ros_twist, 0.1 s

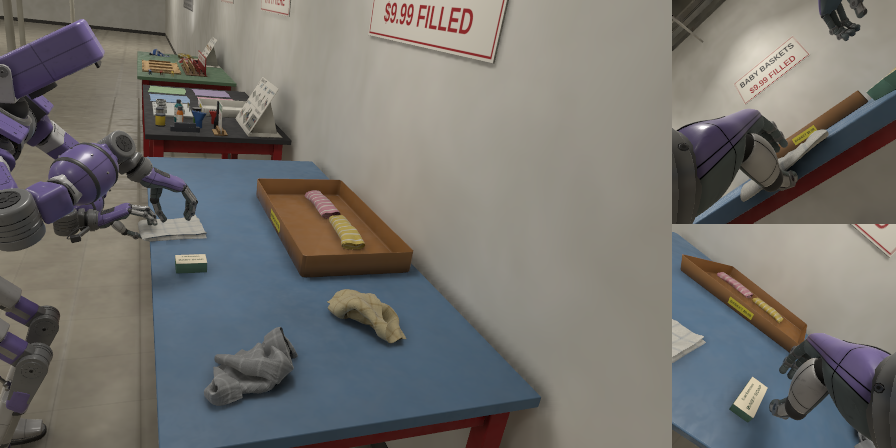R 494 -246 162, 17 1 -99, 98 7 17, 41, tips 15 19 124, 21 75 125, 4 75 125, -12 75 122. L 429 19 5, 82 1 -57, -57 0 -82, 41, tips 15 -25 124, 21 -81 126, 4 -81 125, -13 -62 122. Base. Camera 410 -1549 694, 35 86 -37, 94 -32 12

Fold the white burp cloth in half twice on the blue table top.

right_twist: {linear: {x: 0.000, y: 0.000, z: 0.000}, angular: {x: 0.00, y: 0.00, z: 0.00}}
right_gripper: {position: 0.041}
right_thumb: {thumb_x: 0.000, thumb_y: 0.000, thumb_z: 0.000}
right_index: {index_x: 0.000, index_y: 0.000, index_z: 0.000}
right_middle: {middle_x: 0.000, middle_y: 0.000, middle_z: 0.000}
right_ring: {ring_x: 0.000, ring_y: 0.000, ring_z: 0.000}
left_twist: {linear: {x: 0.014, y: 0.000, z: 0.020}, angular: {x: 0.00, y: 0.00, z: 0.00}}
left_gripper: {position: 0.038}
left_thumb: {thumb_x: -0.005, thumb_y: -0.013, thumb_z: 0.000}
left_index: {index_x: 0.000, index_y: 0.000, index_z: 0.000}
left_middle: {middle_x: 0.000, middle_y: 0.000, middle_z: 0.000}
left_ring: {ring_x: 0.000, ring_y: 0.019, ring_z: 0.000}
cmd_vel: {linear: {x: 0.000, y: 0.000}, angular: {z: 0.00}}
